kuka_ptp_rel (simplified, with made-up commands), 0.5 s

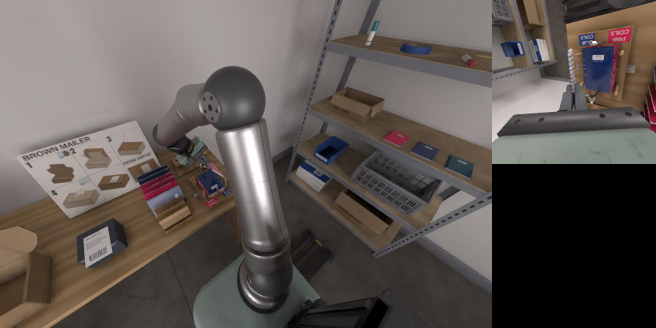R joints 18 22 28 110 -45 65 34, 501 -66 979, 0 -50 -87, -1 87 -50, 4. Torso joints 478. Base. Camera -4 102 1490, 55 -42 -72, -60 -80 0

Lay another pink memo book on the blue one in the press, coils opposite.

PTP_REL {A1 -1.97, A2 4.33, A3 -2.07, A4 2.20, A5 -3.77, A6 -4.25, A7 5.41}
GRIP(0.3)
